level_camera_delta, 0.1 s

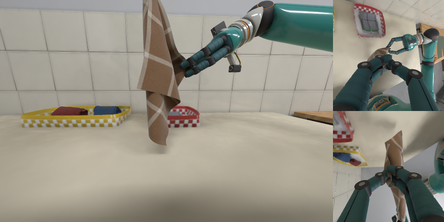R 52 -45 289, -81 54 -21, 24 -1 -97, 0, tips 0 -5 146, 12 4 147, -12 3 148. L -53 -206 238, 52 77 36, 85 -51 -14, 0, tips 0 4 145, 12 -1 147, -12 -3 148. Base. Head -3 12. Camera 932, 0 21 98, 100 0 0

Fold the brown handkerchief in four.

R512484495500503491500t500515493i500489495m500487493 L497501497492485501500t500487493i500511494m500512494 B500500500
